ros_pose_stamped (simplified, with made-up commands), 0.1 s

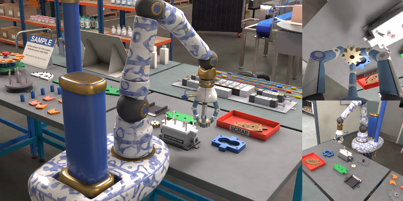R 368 -109 151, 0 -1 -100, 90 44 0, 39, tips 0 -32 147, 22 14 146, -22 13 146. Base. Camera -877 -813 784, 73 58 -36, 62 -79 1
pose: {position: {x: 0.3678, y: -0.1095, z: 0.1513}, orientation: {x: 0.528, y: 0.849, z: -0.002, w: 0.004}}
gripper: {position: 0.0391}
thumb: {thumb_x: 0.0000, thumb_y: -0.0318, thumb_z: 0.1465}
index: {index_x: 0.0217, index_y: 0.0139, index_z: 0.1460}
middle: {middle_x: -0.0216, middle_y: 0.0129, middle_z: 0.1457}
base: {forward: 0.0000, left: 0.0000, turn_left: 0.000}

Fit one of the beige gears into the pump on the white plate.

pose: {position: {x: 0.3757, y: -0.0697, z: 0.1669}, orientation: {x: 0.528, y: 0.849, z: -0.001, w: 0.003}}
gripper: {position: 0.0243}
thumb: {thumb_x: 0.0000, thumb_y: -0.0164, thumb_z: 0.1415}
index: {index_x: 0.0112, index_y: 0.0026, index_z: 0.1408}
middle: {middle_x: -0.0115, middle_y: 0.0011, middle_z: 0.1405}
base: {forward: -0.0001, left: 0.0001, turn_left: 0.000}
